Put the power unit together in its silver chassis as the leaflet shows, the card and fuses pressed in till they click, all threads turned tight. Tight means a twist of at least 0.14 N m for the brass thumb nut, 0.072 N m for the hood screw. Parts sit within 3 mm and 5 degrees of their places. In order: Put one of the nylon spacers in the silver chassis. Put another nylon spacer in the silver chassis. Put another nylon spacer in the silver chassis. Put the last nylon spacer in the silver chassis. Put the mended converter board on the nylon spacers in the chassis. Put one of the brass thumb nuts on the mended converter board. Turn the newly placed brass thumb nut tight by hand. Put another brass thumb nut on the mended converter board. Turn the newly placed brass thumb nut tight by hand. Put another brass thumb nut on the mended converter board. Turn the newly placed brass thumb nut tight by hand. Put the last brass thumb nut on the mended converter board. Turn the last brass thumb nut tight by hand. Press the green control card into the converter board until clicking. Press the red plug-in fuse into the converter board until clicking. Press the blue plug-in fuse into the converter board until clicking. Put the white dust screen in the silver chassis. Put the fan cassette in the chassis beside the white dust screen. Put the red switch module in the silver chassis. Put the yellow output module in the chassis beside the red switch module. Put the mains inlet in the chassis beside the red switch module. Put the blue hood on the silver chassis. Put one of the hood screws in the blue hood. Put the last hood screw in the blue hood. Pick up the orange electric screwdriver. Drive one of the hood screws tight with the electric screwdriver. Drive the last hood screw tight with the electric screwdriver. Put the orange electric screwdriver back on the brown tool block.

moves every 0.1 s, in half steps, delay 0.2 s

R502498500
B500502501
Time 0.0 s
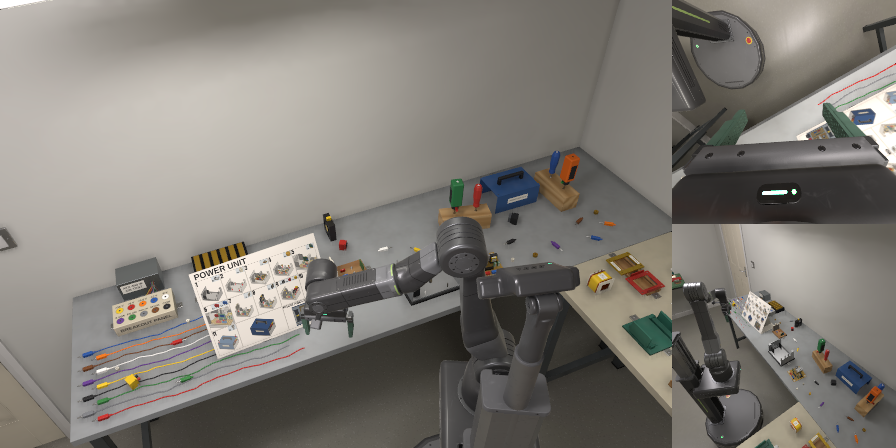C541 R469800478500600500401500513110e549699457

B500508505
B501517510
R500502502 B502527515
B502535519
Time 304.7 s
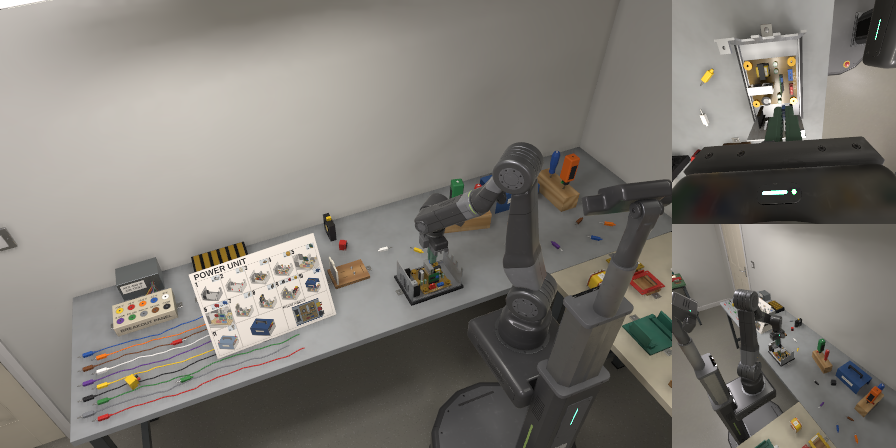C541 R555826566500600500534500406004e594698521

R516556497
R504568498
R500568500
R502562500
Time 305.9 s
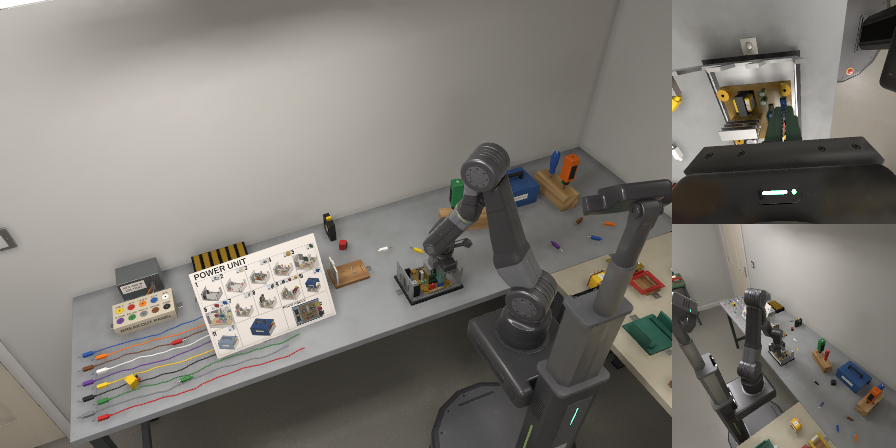C541 R562850565500600500534500406004e578705534

hold
hold
hold
hold
R500500500
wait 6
R502500500
R504500500
R504502500
R502502500
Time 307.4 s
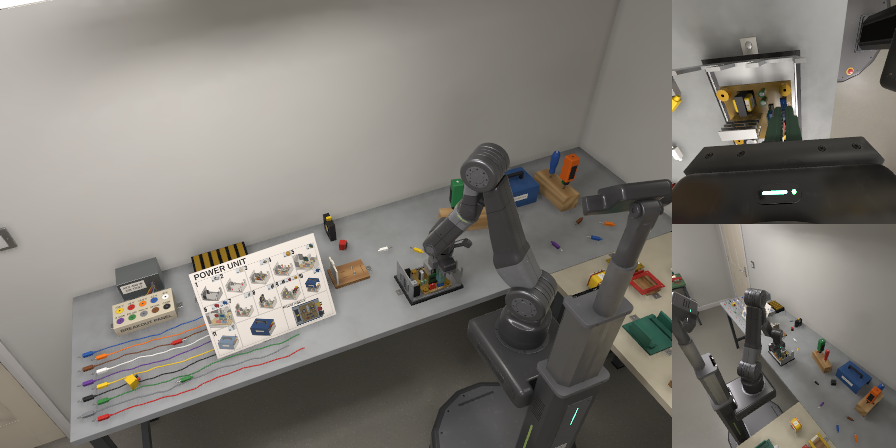C541 R561850565500600500534500406004e578706534

R500504500
R500504500
R502504500
R502504500
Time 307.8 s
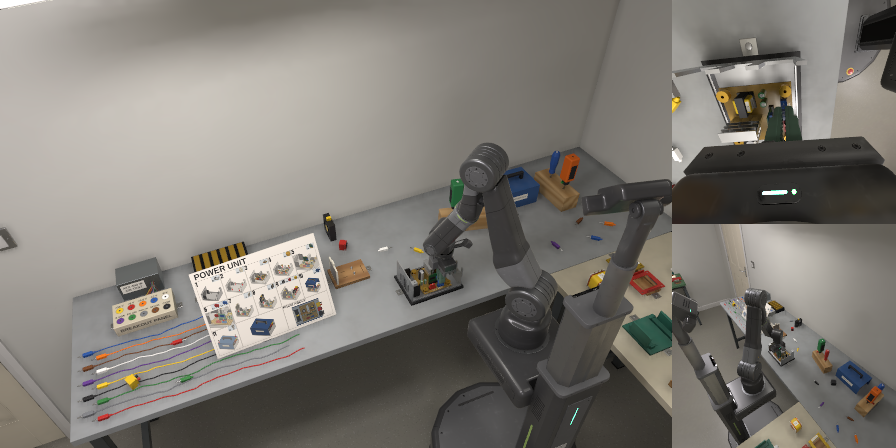C541 R562850565500600500534500406004e577706535

R502504500
hold
hold
R502508500
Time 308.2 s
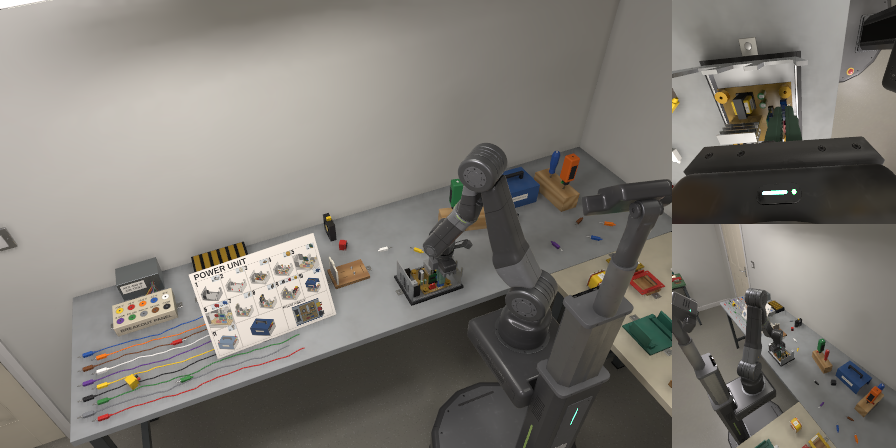C541 R562851565500600500534500406004e576706535

R502512500
R502516498
R502518498
R502518500
R502520500
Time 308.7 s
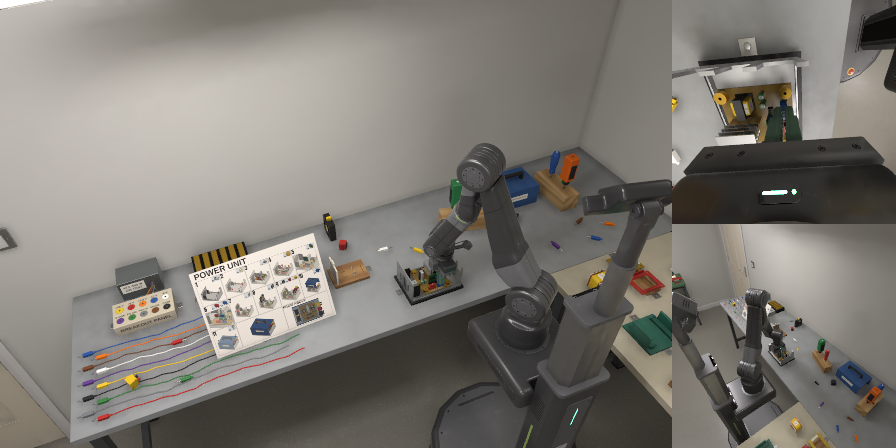C541 R562852565500600500534500406004e575707536

hold
hold
R502514500
R502508498
R502504498
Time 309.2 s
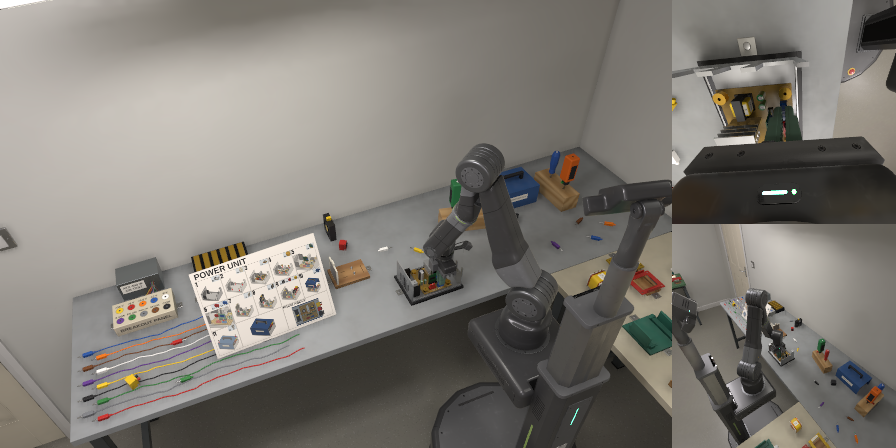C541 R562853565500600500534500406004e575707536

R502498498
hold
hold
R502498500500500500510
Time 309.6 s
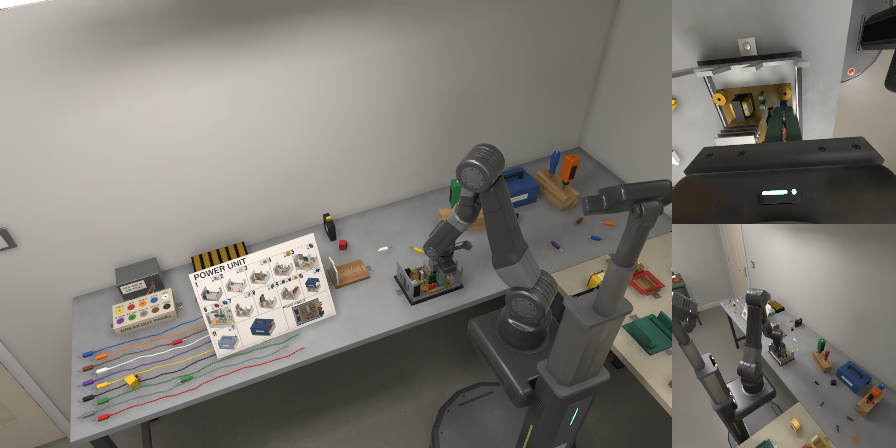C541 R562853565500600500534500406004e575707536

R502498500500500500505
hold
hold
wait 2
R500498498
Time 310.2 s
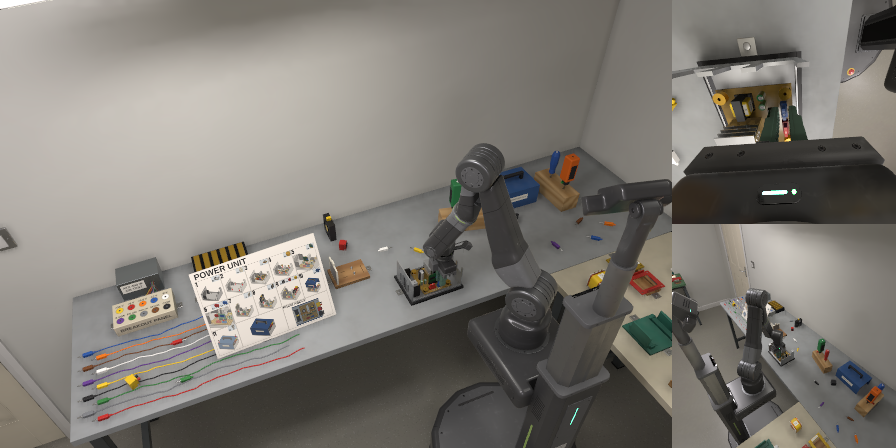C541 R562853565500600500534500406010e575707536

R500488498
R502476500
R502462500
R502454498
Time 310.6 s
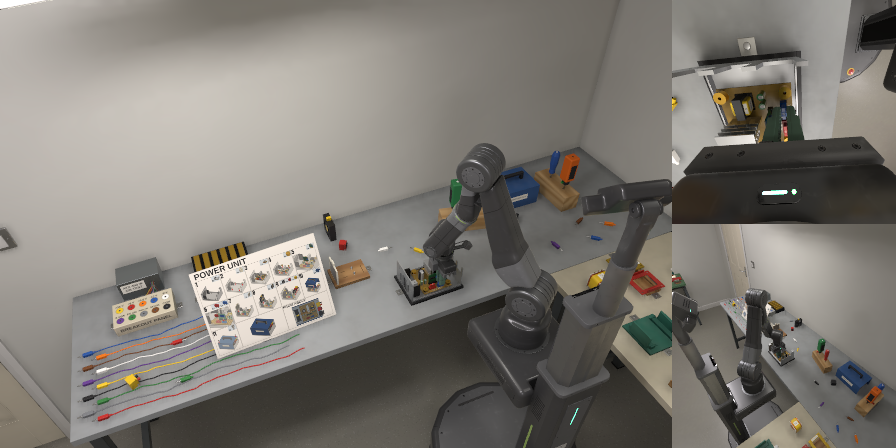C541 R562852565500600500534500406008e576707535

R502460498
R502474500
R500488500
hold
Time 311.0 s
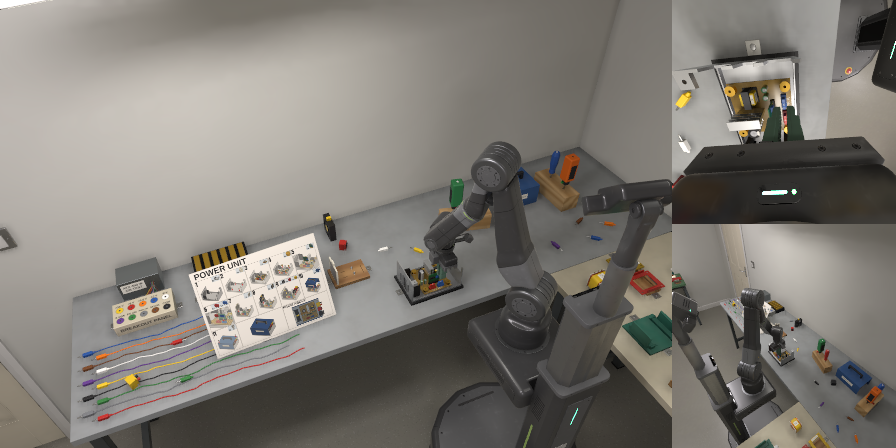C541 R562843565500600500534500406008e584702530

hold
hold
R502488500500500500534
R502476500
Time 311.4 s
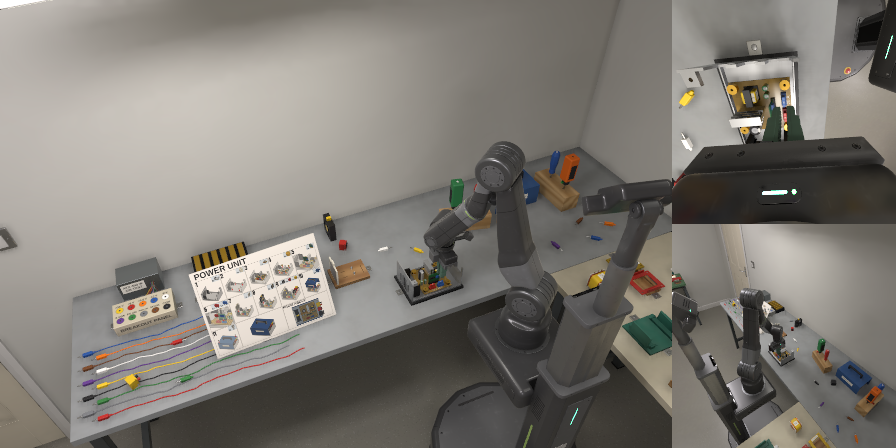C541 R562842565500600500534500406008e586701529

R500454500
R496442500
R480446502
R459464509
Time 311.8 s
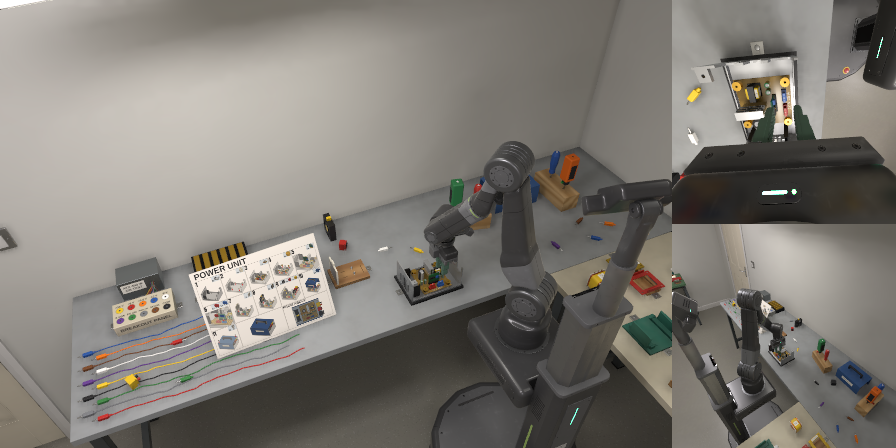C541 R562837566500600500534500406027e590700525

R429482514
R404496518
R384502522
R371504525
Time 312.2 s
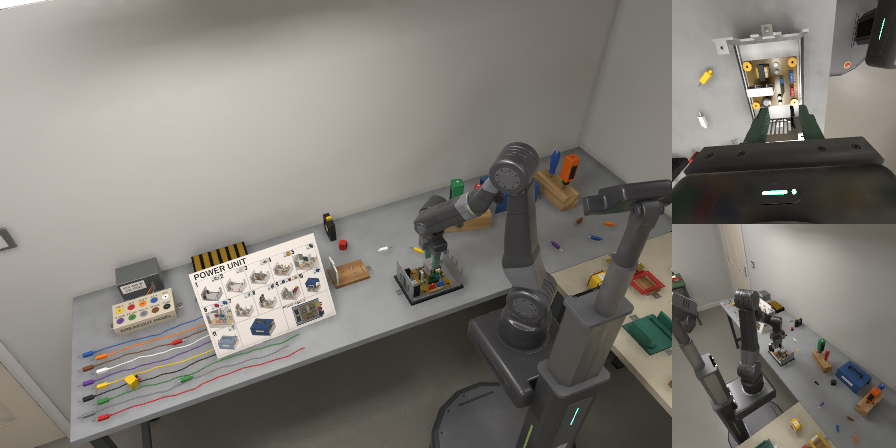C541 R550828568500600500534500406042e592699523

R367504527
R367502525
R367502525
R367502525
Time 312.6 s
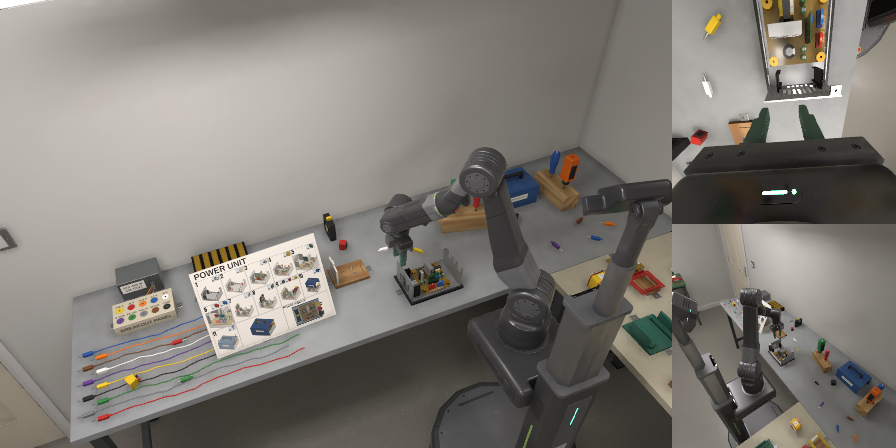C541 R523829573501600500534500406042e575705528

R369502525
R375500526
R390500523
R404500518
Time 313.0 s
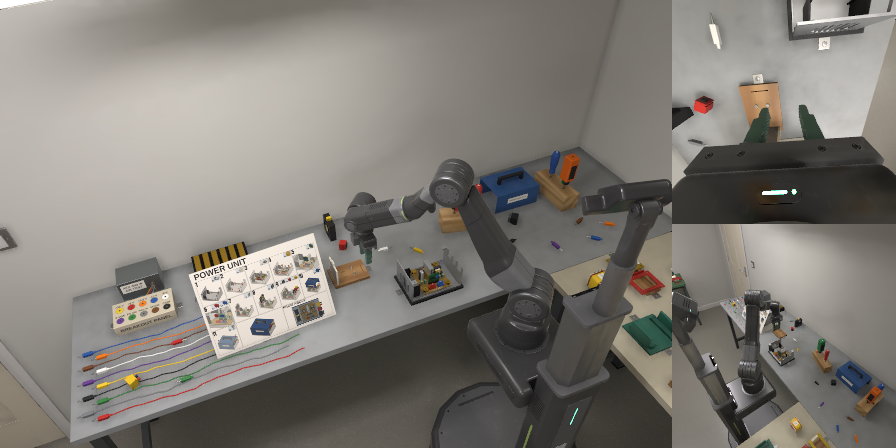C541 R494829578501600500534499406042e557716533

R425500514
R443500511
R463498507
R478498504
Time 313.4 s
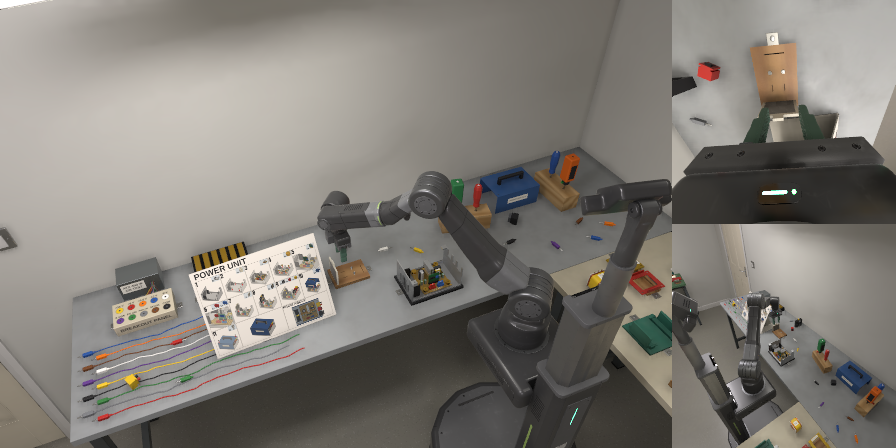C541 R476830582501600500534499406042e544728537

hold
R498498498
hold
hold
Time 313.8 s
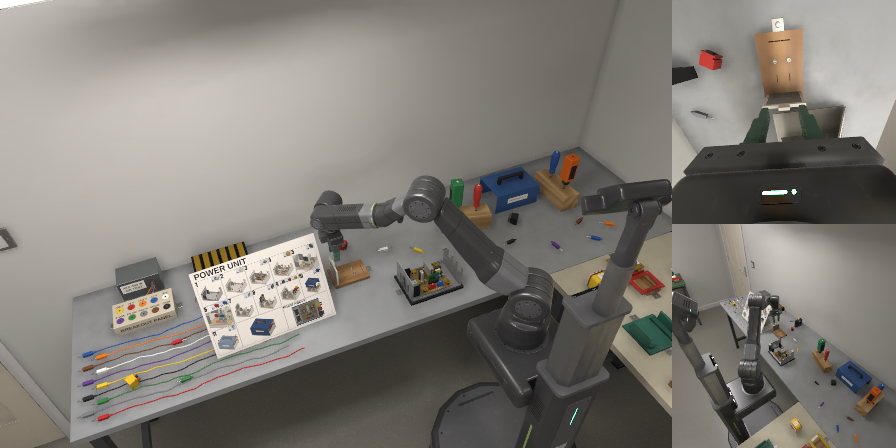C541 R470830583501600500534500406042e541732538

hold
R504498500
hold
hold
hold
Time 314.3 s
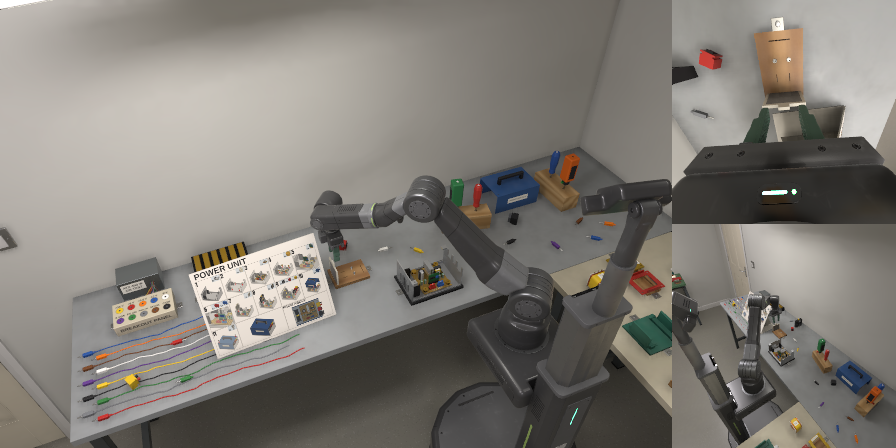C541 R470830583500600500534500406042e541732537

hold
hold
R502496498
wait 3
R502510498500500500490
R502522498
R502534498
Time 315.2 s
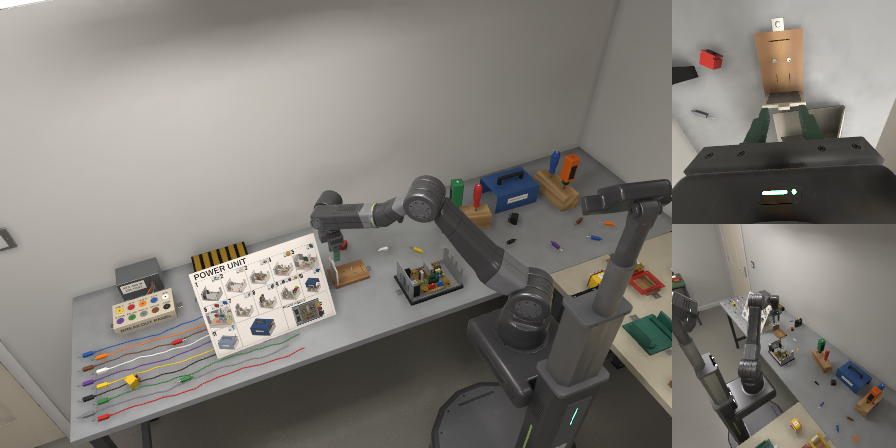C541 R470830583500600500534500406042e541732537

R502538498
R502534498
R502522498
R502510498
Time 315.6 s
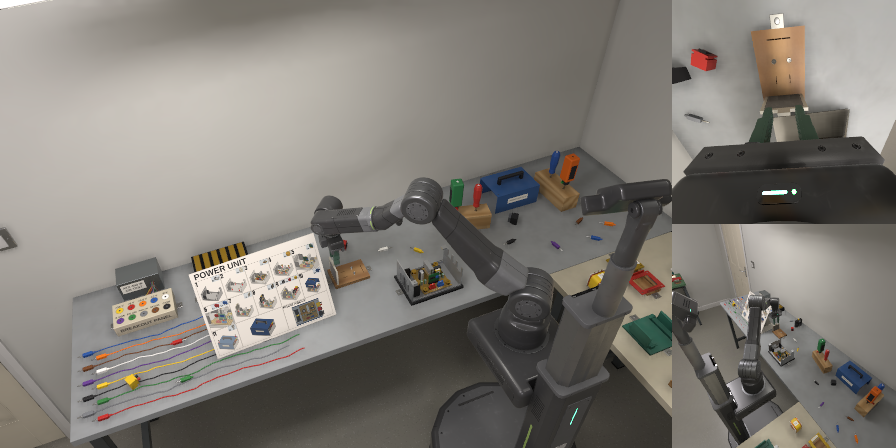C541 R470836583500600500534500406032e539735538

hold
hold
hold
R504498500500500502468
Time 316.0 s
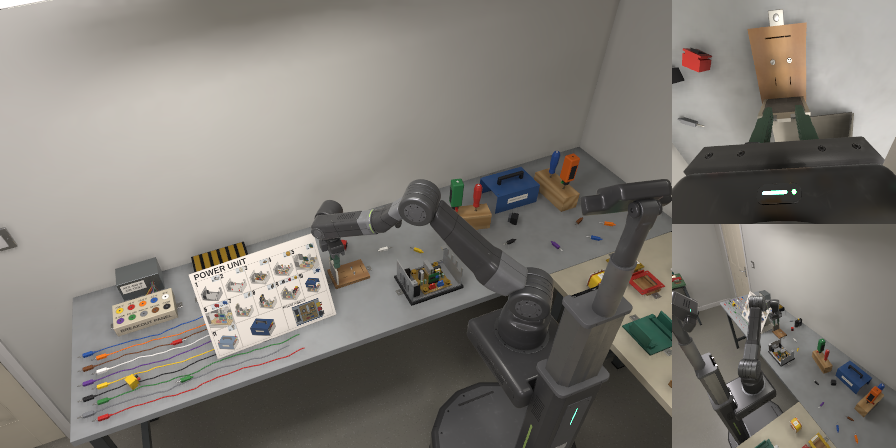C541 R470840583500600500534500406032e538736539

hold
hold
hold
hold
hold
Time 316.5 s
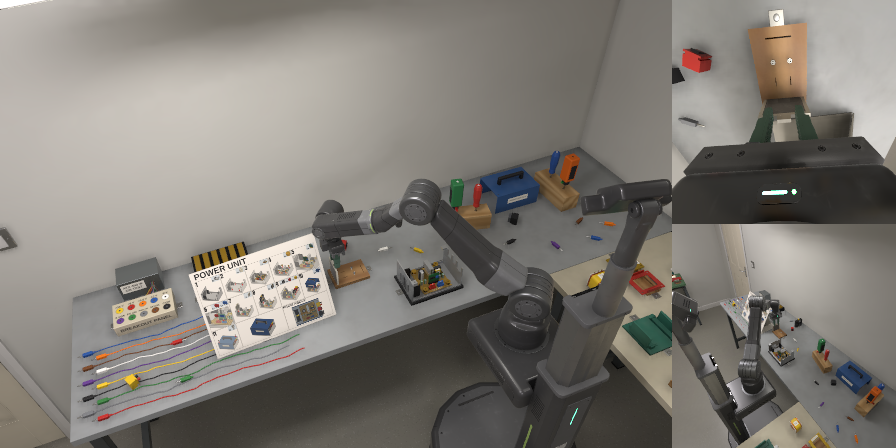C541 R470840583500600500534500406021e538736539

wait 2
R502488498
R502474498
R502454498
R504440498
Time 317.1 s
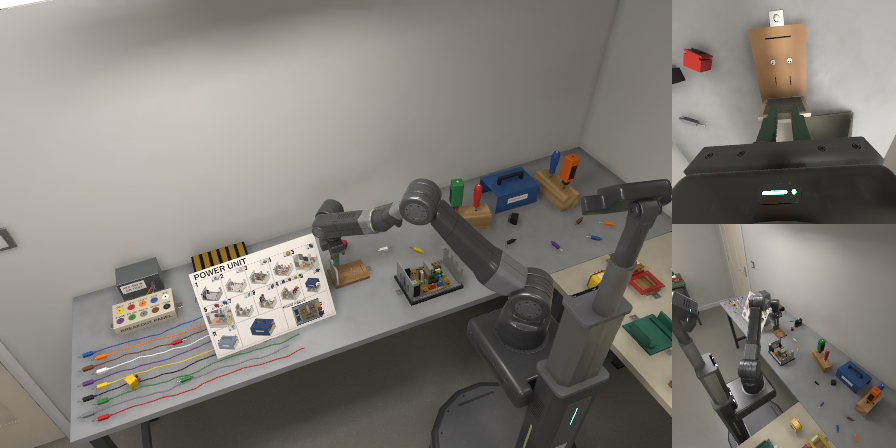C541 R470839583500600500534500406019e538735539

R514434497
R529438492
R555452485
R578464478
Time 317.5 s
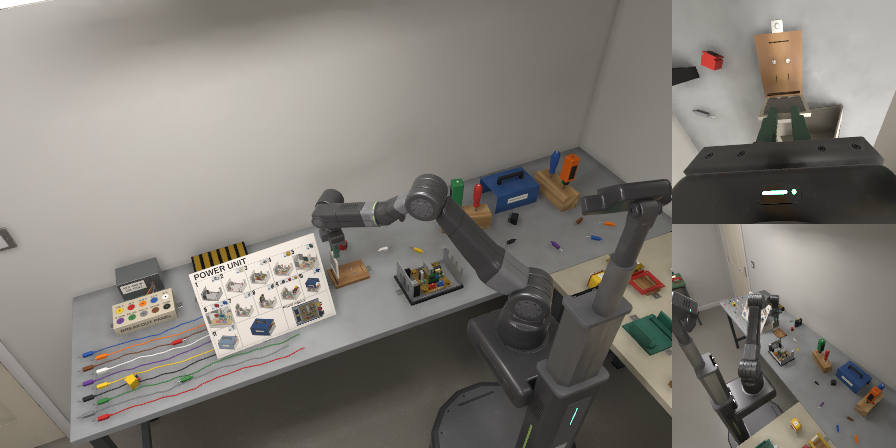C541 R471828583499600500534500406019e542730537

R601466474
R615464472
R623464470500500498500
R621464468
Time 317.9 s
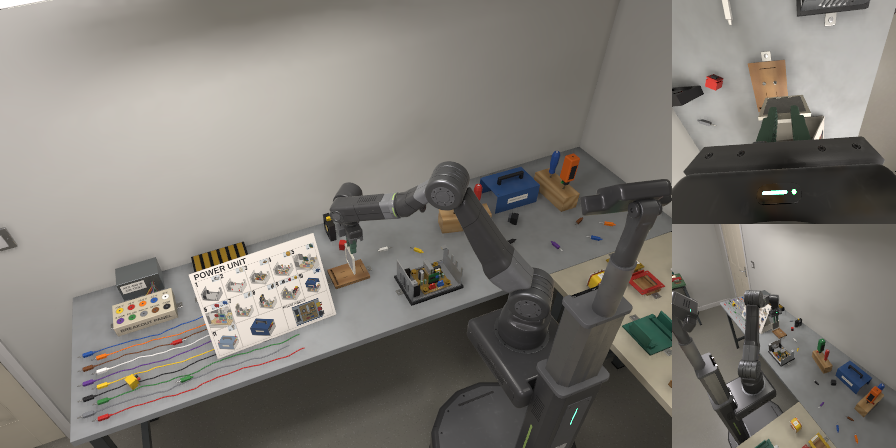C541 R489819578499600500534500406019e555718533

R617466470
R615468470
R604476475
R590484478
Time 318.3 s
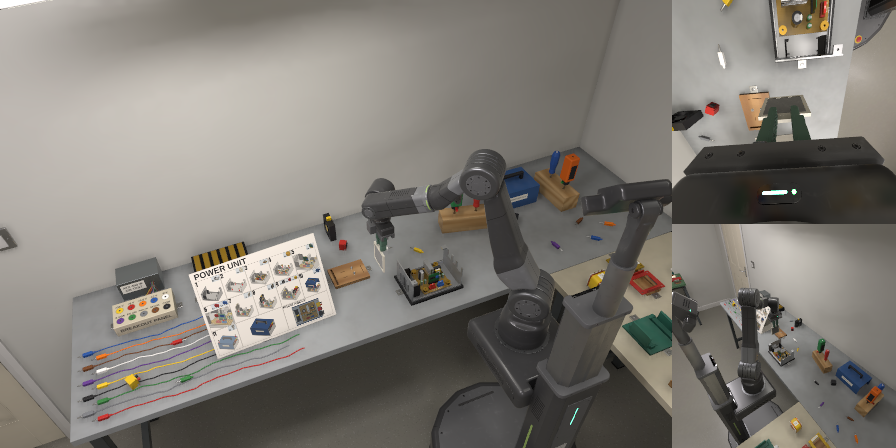C541 R514812572499600500534500406019e575705526

R572496482
R553510486
R533534493
R516554495
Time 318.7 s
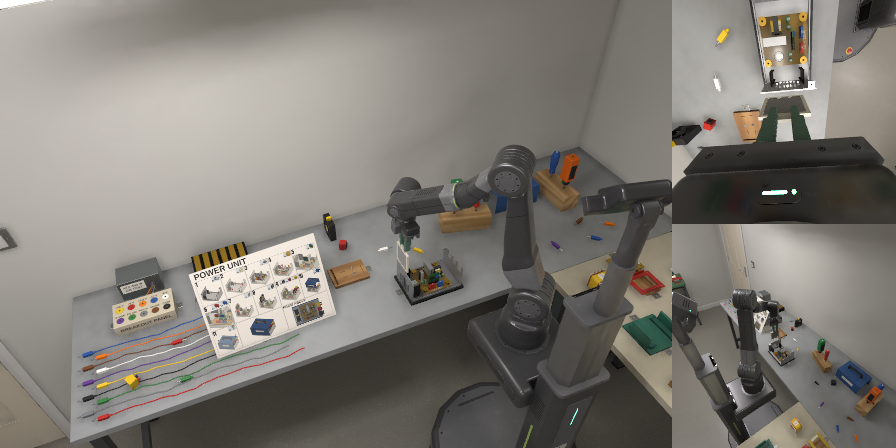C541 R532809567500600500534500406019e591699520

R506558499
R502550500
R500534500
R500520500
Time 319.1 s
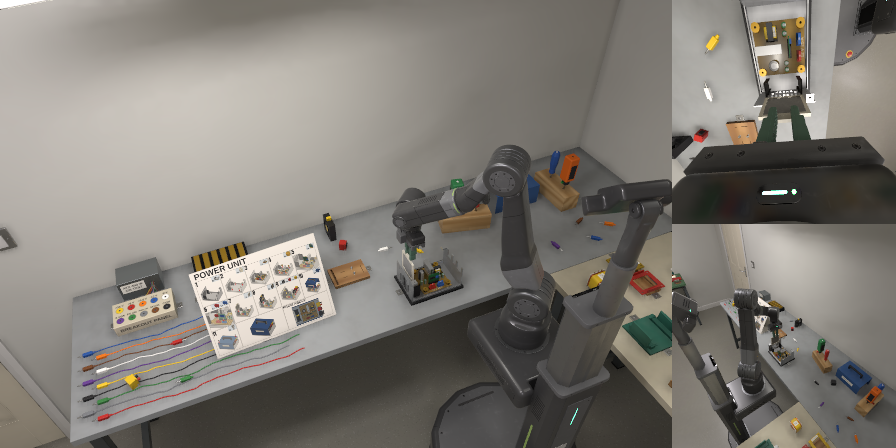C541 R535820567500600500534500406019e588699521

R502508498
hold
hold
hold
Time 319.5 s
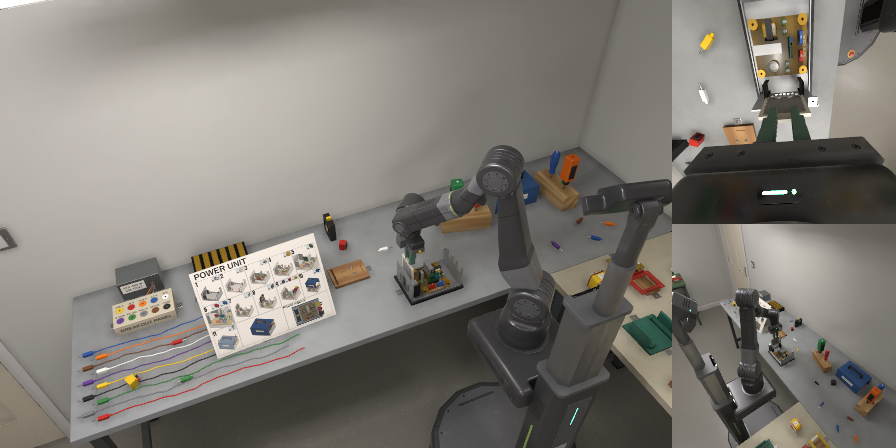C541 R535824567500600500534500406019e585701523

hold
R502500500
hold
hold
hold
hold
hold
R500500500
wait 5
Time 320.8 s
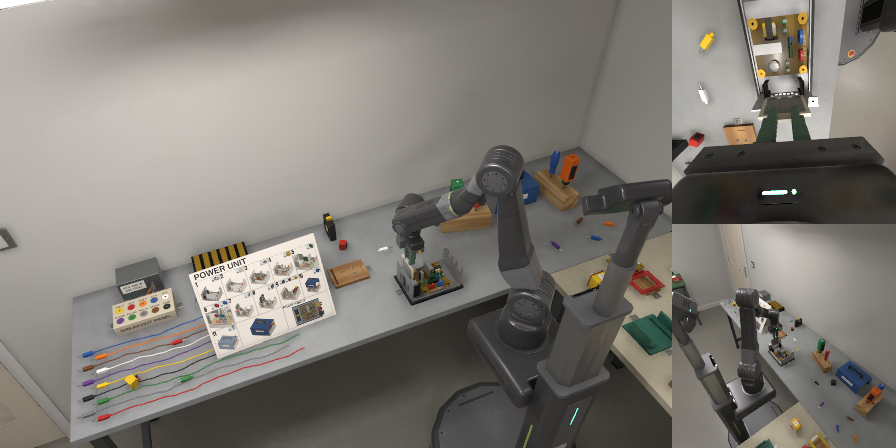C541 R534824567500600500534500406019e584701523

hold
R500500500500500502500
R498500498
R498502498
R500504500
R502504500
R502502500
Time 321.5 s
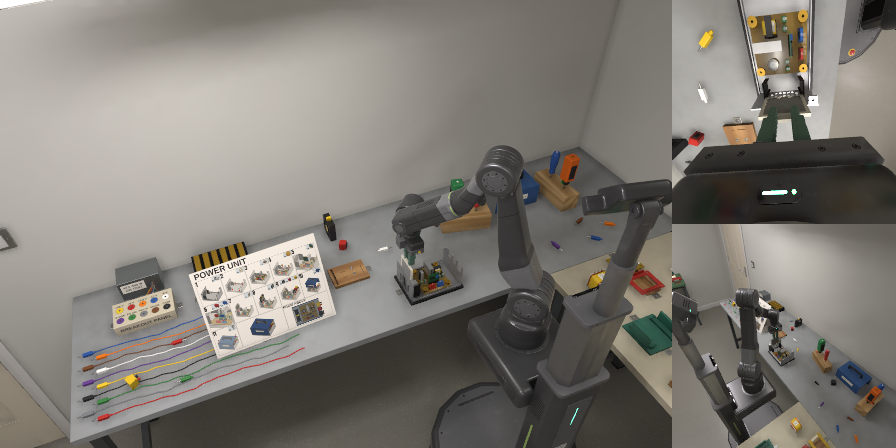C541 R534825566499600500534500406019e584701523

R502502498
R502504500
R502508500
R502510500
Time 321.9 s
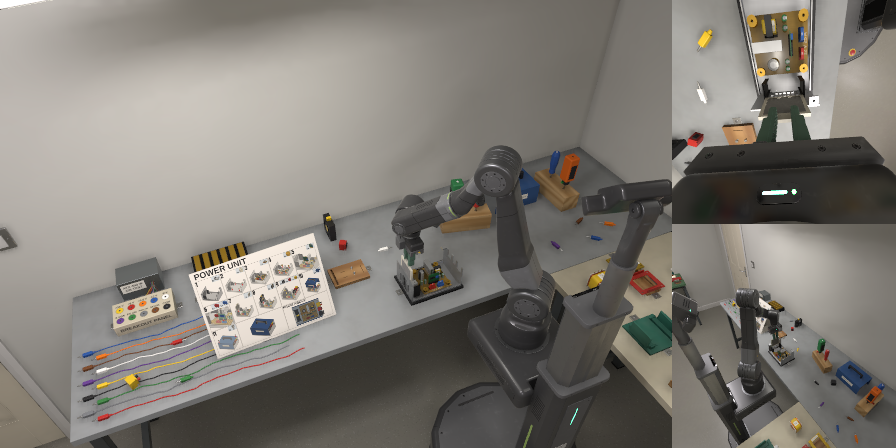C541 R534826567499600500534500406019e583701524

hold
hold
hold
R502508500
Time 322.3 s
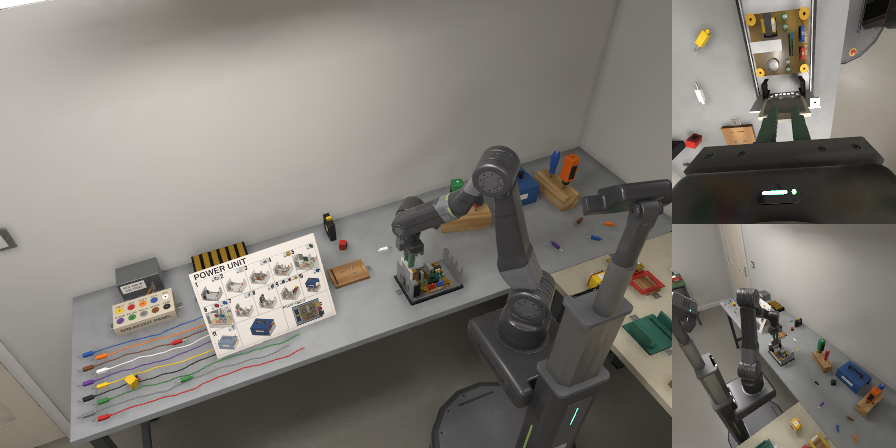C541 R534827567499600500534500406019e582702524

R502518500
R502532500
R502542500
R502540498
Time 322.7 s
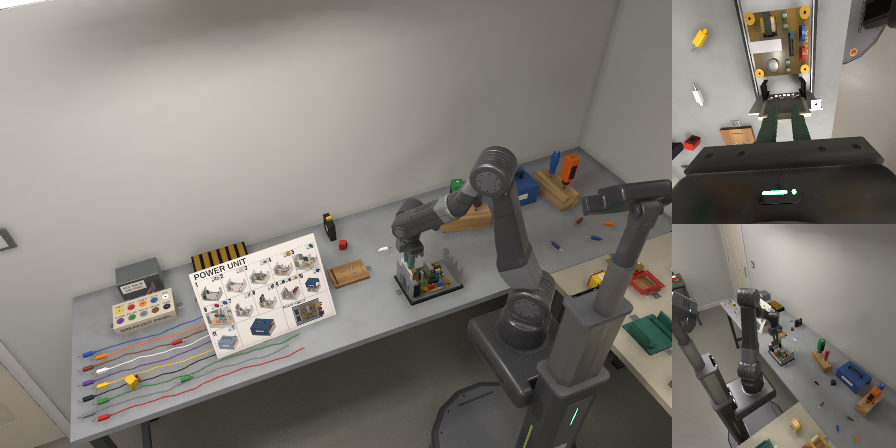C541 R534830567499600500534500406019e581702525

R502532498
R502522500
R502516500
R502508500
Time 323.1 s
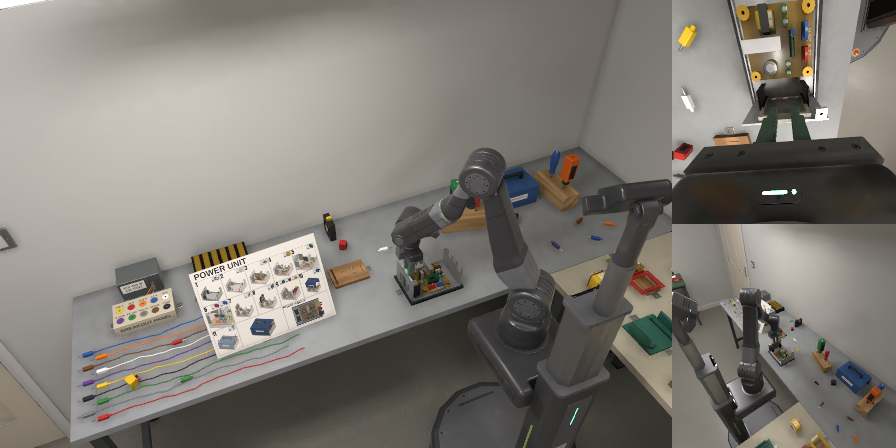C541 R534838566499600500534500406019e575705528

hold
hold
R502500498500500500511
hold
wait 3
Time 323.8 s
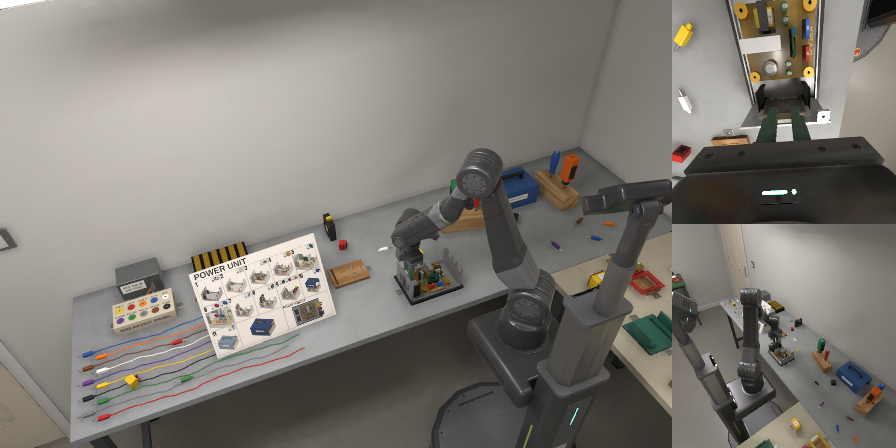C541 R534840567499600500534500406019e573706529

R502500500
R502492500
R502482500
R502474500
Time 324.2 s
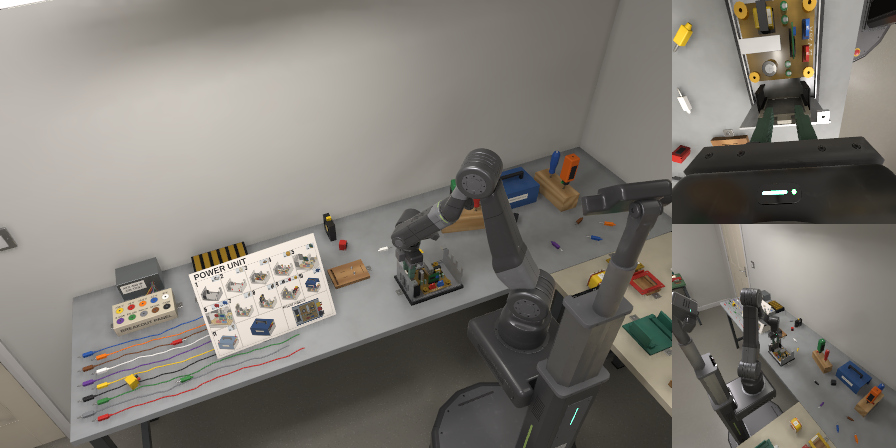C541 R534840566499600500534500406030e573706529

R502474500
R502480500
hold
hold
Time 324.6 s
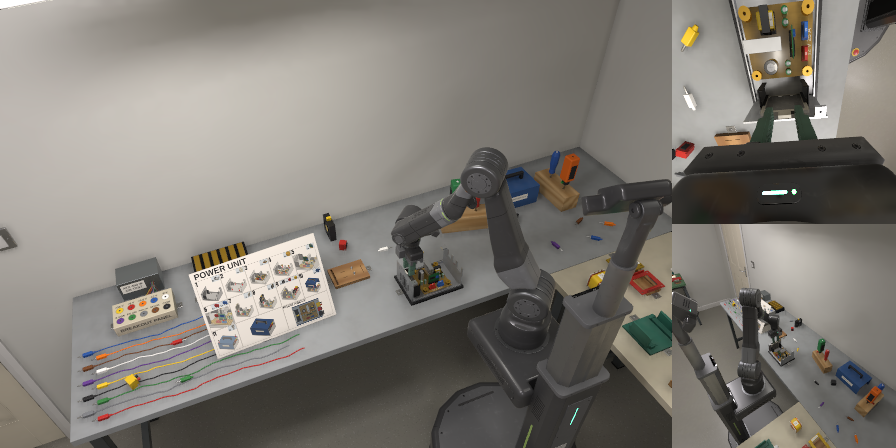C541 R534836567499600500534500406030e576704527

hold
R502488498
R502478498498500502500
R502474500
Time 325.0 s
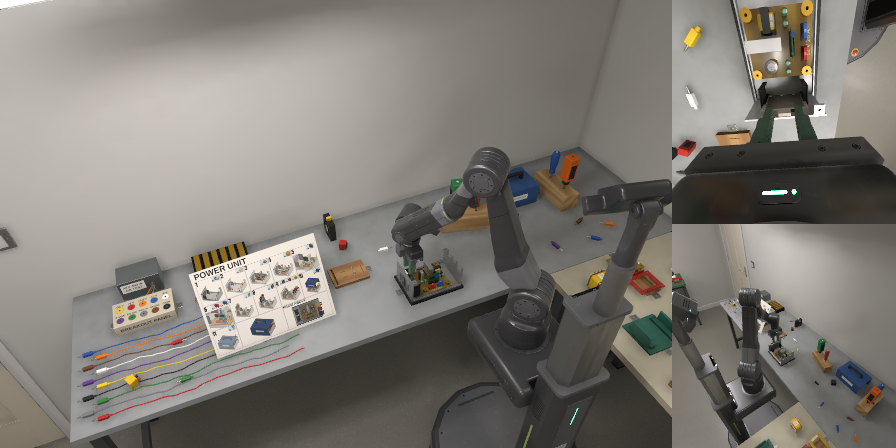C541 R534834567499600500534500406030e577704527

R502480500500500500500
R502488500
hold
R502498500
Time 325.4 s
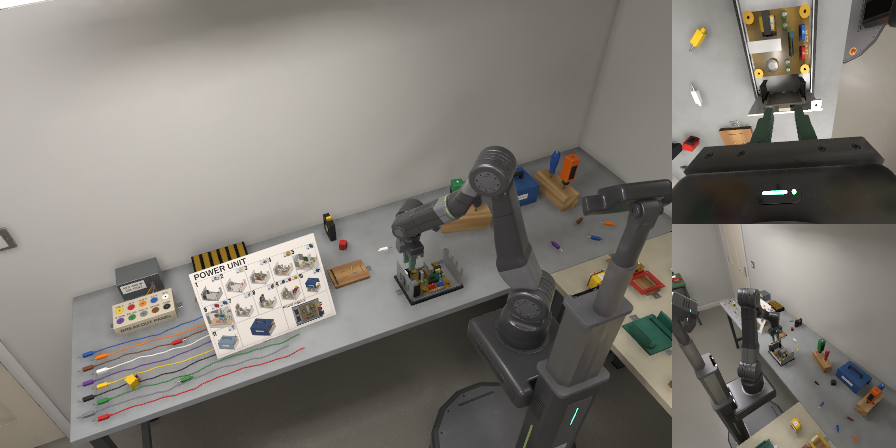C541 R534830566499600499534500406030e580703525

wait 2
B500504500
B500511500
B500519500
B500526500
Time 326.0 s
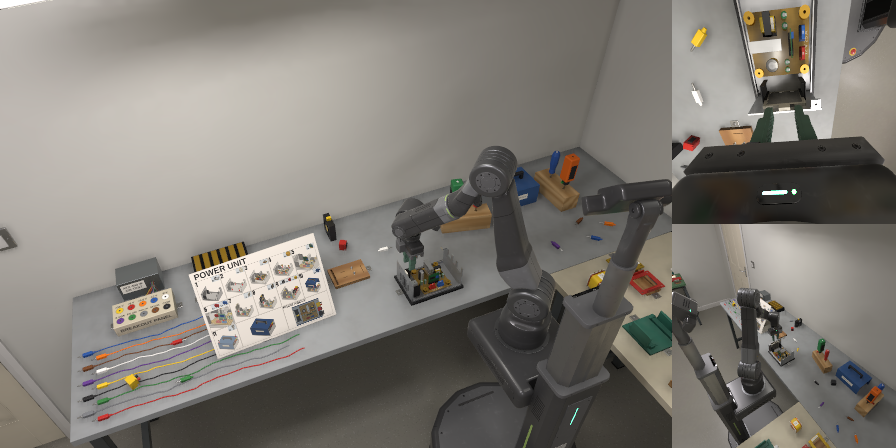C541 R534830567499600499534500406030e580702525

R498500498 B500533500
B500540500
B500547500
B499553500
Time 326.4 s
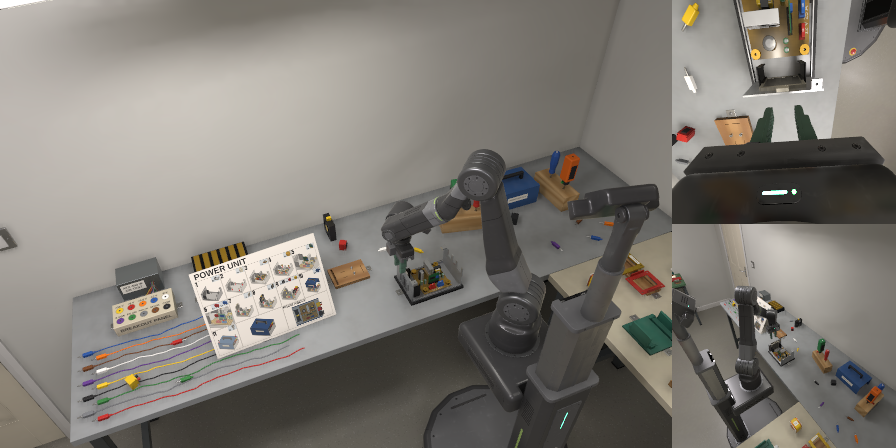C541 R524829563499600499534500406030e571702522

B499557500
B500562499
B500566499
B500569500
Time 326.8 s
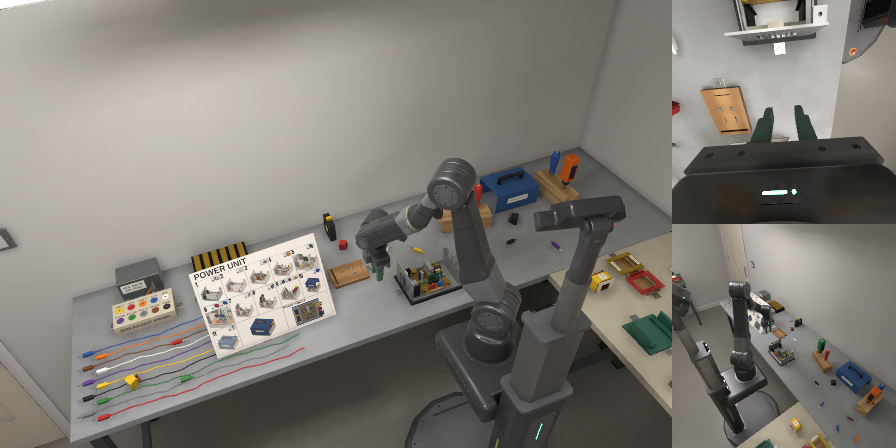C541 R503830555499600499534500406030e550702514

B500571500
B500572500
B499573500
B499573500
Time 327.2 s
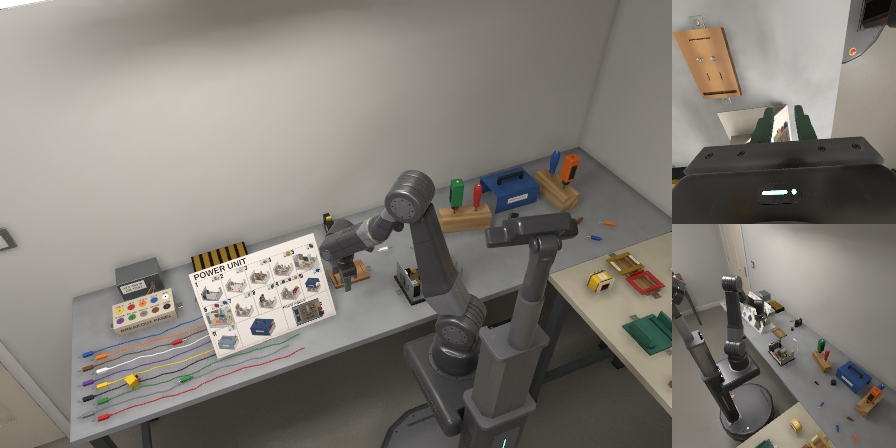C541 R476830545499600499534500406030e523702504

B499572500
B500570500
B500567500
B500564499
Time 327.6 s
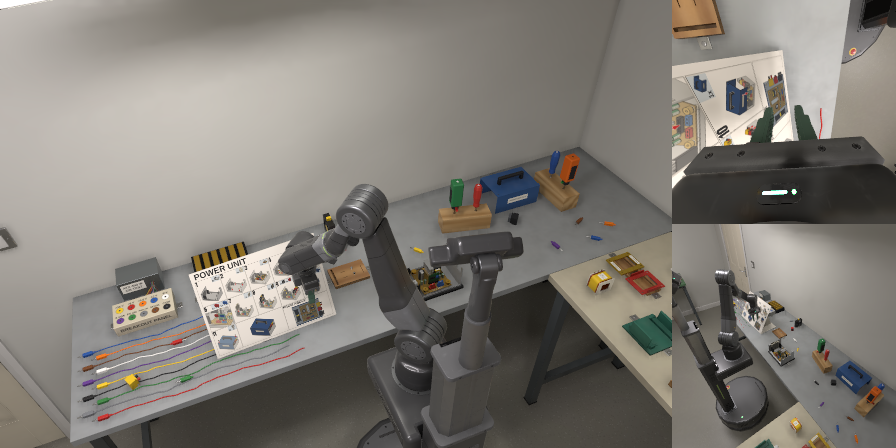C541 R447830535499600499534500406030e494702493

B500560499
B500555500
B499549500
B499543500
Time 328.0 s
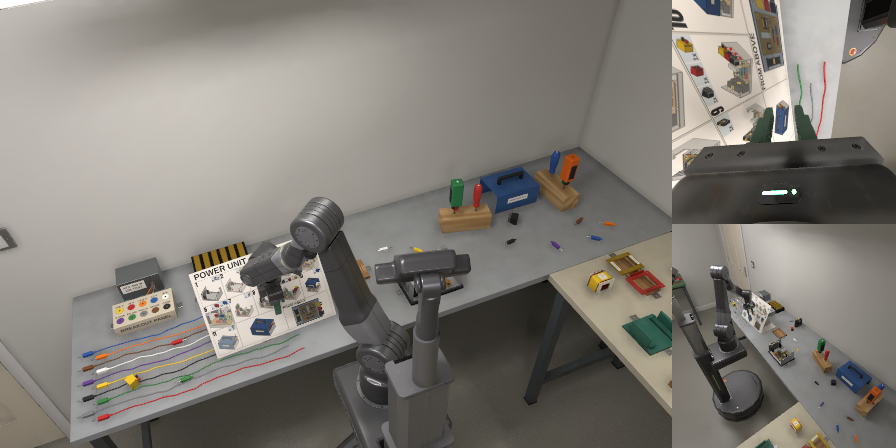C541 R421830525499600499534500406030e468702484

B500537500
B500530500
B500523500
B500515500
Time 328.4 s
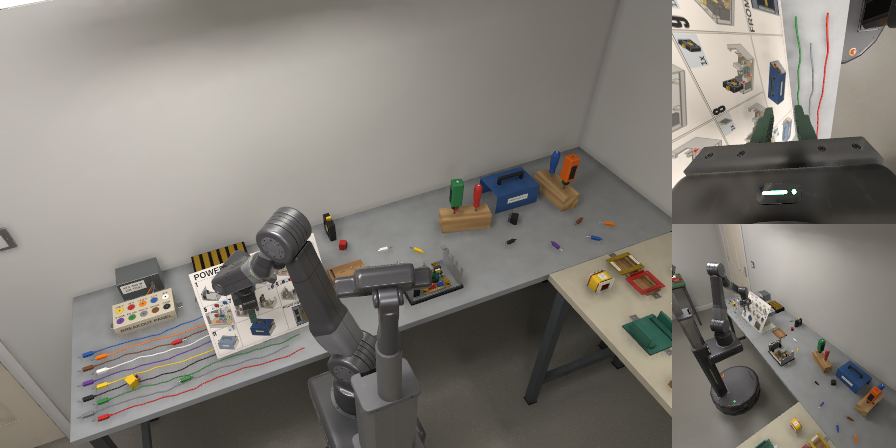C541 R403830519499600499534500406030e450702477

B500507500
hold
hold
hold
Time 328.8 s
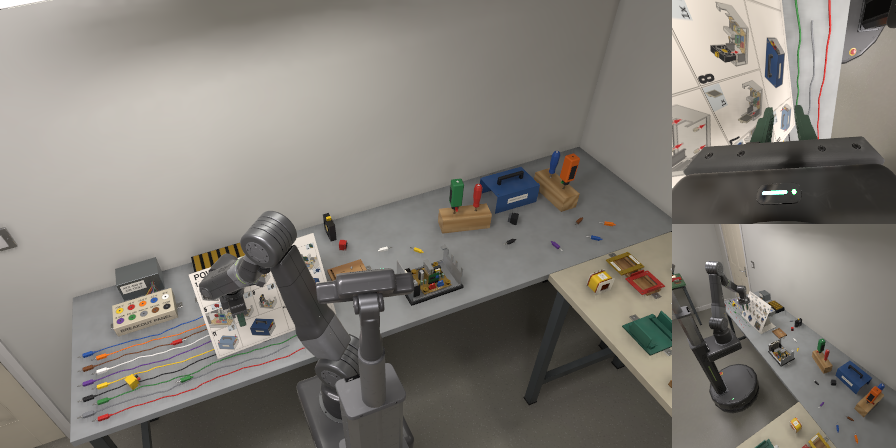C541 R396830516499600499534500406030e443702475

hold
R502488500500500500508
R504476500
R506460504
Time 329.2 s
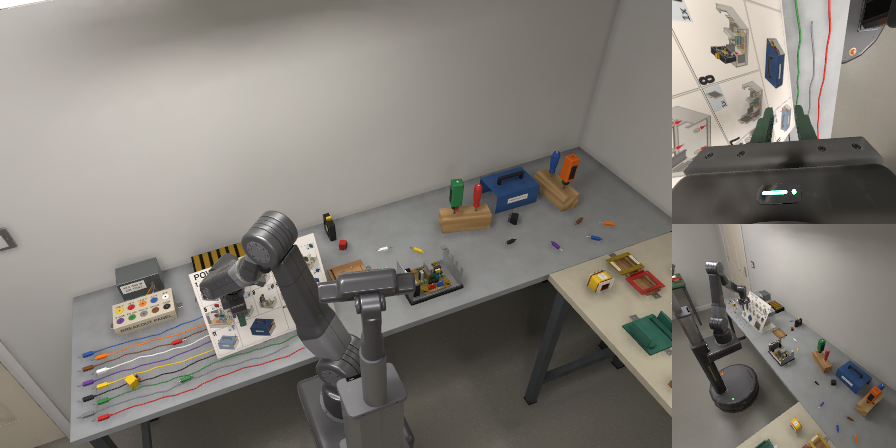C541 R396830516499600499534500406030e443702475

R509448511
R518440530502500498500
R526436548
R535424563
